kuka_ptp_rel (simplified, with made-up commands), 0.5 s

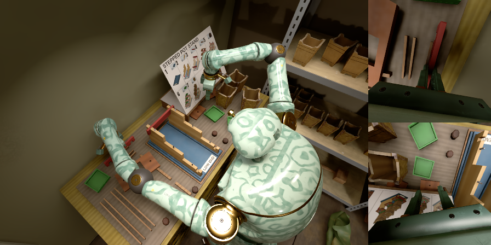R joints 151 49 -114 109 156 -111 71, 484 -238 1004, 0 0 -100, -34 94 0, 41. L joints 103 15 -72 36 114 -118 -30, 715 225 840, 0 1 -100, 100 0 0, 9. Torso joints 167. Base. Camera 148 371 1739, 37 -44 -82, -79 -61 -3

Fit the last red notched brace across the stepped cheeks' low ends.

R: PTP_REL {A1 0.25, A2 -0.01, A3 0.02, A4 -0.02, A5 0.23, A6 -0.17, A7 0.09}
L: PTP_REL {A1 4.92, A2 5.91, A3 -3.03, A4 12.20, A5 11.13, A6 -8.15, A7 11.71}
L: GRIP(0.1)
SET_torso({t1 -1.1})
